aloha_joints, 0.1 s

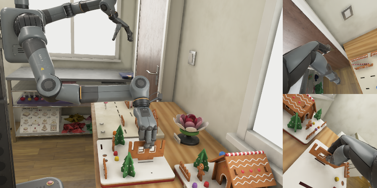R joints 5 38 14 78 -4 -90 84, 422 -682 98, 0 -4 -100, -22 -98 4, 1, tips 16 37 123, 24 55 125, 6 55 124, -13 42 57. L joints 98 54 -70 88 -104 80 -124, 606 36 428, 0 0 -100, -100 0 0, 96, tips 17 13 122, 29 -106 123, 6 -107 125, -18 -107 121. Torso joints 769. Base. Camera 28 -1312 513, 46 84 -29, 88 -46 8
[1.712, 0.950, -1.227, 1.535, -1.817, 1.389, -2.158, 1.00, 0.017, 0.013, 0.122, 0.029, -0.106, 0.123, 0.006, -0.107, 0.125, -0.018, -0.107, 0.121, 0.087, 0.667, 0.250, 1.358, -0.062, -1.564, 1.470, 0.01, 0.016, 0.037, 0.123, 0.024, 0.055, 0.125, 0.006, 0.055, 0.124, -0.013, 0.042, 0.057, 0.769, 0.000, 0.000, 0.000]

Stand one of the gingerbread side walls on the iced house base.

[1.711, 0.950, -1.227, 1.536, -1.817, 1.389, -2.158, 1.00, 0.017, 0.013, 0.122, 0.029, -0.106, 0.123, 0.006, -0.107, 0.125, -0.018, -0.107, 0.121, 0.086, 0.657, 0.250, 1.357, -0.073, -1.561, 1.495, 0.00, 0.018, 0.049, 0.119, 0.024, 0.049, 0.122, 0.006, 0.050, 0.122, -0.013, 0.041, 0.058, 0.769, 0.000, 0.000, 0.000]
